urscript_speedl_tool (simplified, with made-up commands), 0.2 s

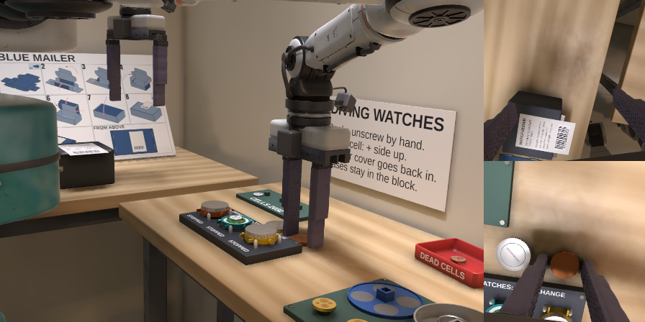R 100 262 745, 0 100 0, 55 -1 -84, 46. L -219 97 1093, 0 100 0, 78 0 -62, 128. Base. Camera 277, 1 20 98, 100 -3 0

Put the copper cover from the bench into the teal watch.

right: speedl(in_tool([0.000, 0.000, 0.003, 0.04, 0.01, 0.00]), a=5)
right: rq_move(172)
left: speedl(in_tool([0.000, 0.000, 0.000, 0.00, 0.00, 0.00]), a=5)
left: rq_move(0)
set_base([0.000, 0.000, 0.00])
